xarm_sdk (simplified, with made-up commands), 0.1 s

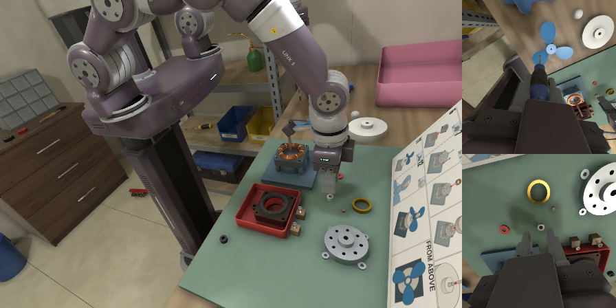R 511 -108 64, 0 1 -100, -1 -100 -1, 30. L 352 243 256, 0 0 -100, 77 -63 0, 29. Base. Camera 584 -545 497, -49 66 -57, 87 43 -24
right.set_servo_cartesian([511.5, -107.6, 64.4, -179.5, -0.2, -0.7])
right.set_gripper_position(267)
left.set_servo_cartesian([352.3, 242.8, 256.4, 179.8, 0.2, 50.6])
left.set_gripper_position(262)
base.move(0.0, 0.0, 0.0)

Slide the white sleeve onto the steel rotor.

right.set_servo_cartesian([513.3, -107.3, 63.7, -179.5, -0.2, -0.7])
left.set_servo_cartesian([352.3, 242.8, 256.7, 179.8, 0.2, 50.6])
left.set_gripper_position(4)
base.move(0.0, 0.2, 0.0)
